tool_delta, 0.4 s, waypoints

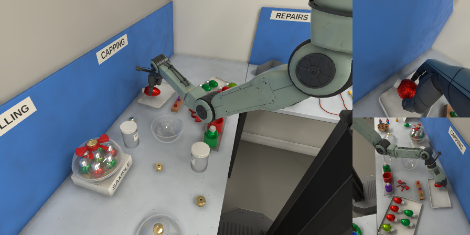R -151 643 1018, -25 97 1, 4 0 100, 35, tips 19 20 148, 20 95 150, 8 53 79, -14 50 70. Base. Camera 713, -1 64 77, 100 1 0

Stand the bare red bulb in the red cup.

R485507496509500469485t500506499i500493499m500500499r500500500 B500500500
